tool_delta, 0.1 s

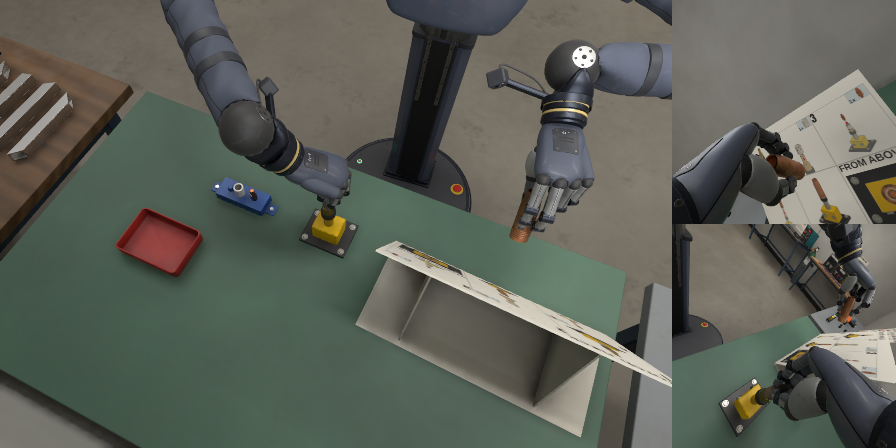R -16 669 399, 0 100 -1, 100 0 1, 0, tips 21 40 123, 24 57 126, 6 45 122, -11 43 56, -22 42 51. L 287 587 312, -10 88 -46, 17 47 86, 20, tips 14 -27 124, 24 -63 125, 6 -61 125, -10 -43 56, -22 -42 51. Camera 830, 0 89 45, 100 0 0

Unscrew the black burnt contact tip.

R502503499499501447500t497513495i497487495m500502501r500500500l501499501 L499501499500500500485t502482495i498509497m500509496r499500500l501501501
